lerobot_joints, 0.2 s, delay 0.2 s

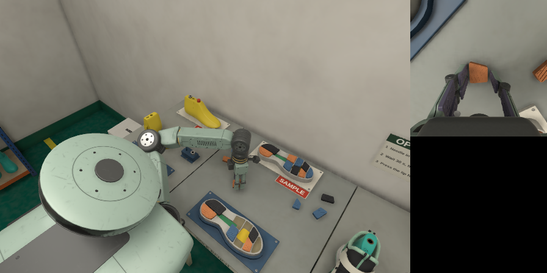R joints -60 111 71 117 62 97 -23, 615 -28 25, 0 0 -100, 62 78 0, 46. Torso joints 475. Base. Camera 56 -383 916, 52 50 -69, 67 -74 -3
{"j1.pos": -60.1, "j2.pos": 110.9, "j3.pos": 70.6, "j4.pos": 116.8, "j5.pos": 62.3, "j6.pos": 96.7, "j7.pos": -23.4, "grip.pos": 38, "t1.pos": 475.4, "forward.pos": 0.0, "left.pos": 0.0, "turn_left.pos": 0.0}

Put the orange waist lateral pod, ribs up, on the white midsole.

{"j1.pos": -60.2, "j2.pos": 110.8, "j3.pos": 70.6, "j4.pos": 117.0, "j5.pos": 62.5, "j6.pos": 96.5, "j7.pos": -23.5, "grip.pos": 26, "t1.pos": 475.4, "forward.pos": 0.0, "left.pos": -0.1, "turn_left.pos": 0.0}
